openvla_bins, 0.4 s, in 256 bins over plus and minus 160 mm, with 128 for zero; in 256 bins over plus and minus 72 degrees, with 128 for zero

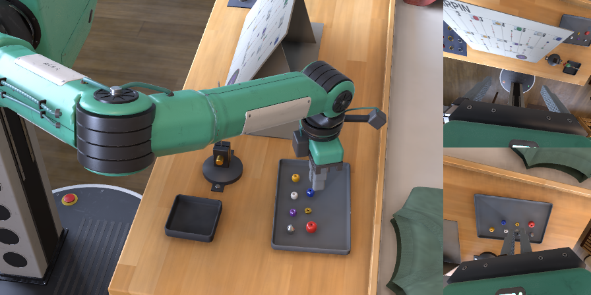R 169 56 1311, 3 72 70, 18 68 -71, 12. L -6 -390 1380, 3 72 70, -16 69 -70, 110. Camera 1901, -3 -72 -70

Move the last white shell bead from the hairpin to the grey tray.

137 156 146 128 128 128 20 128 128 128 128 128 128 255
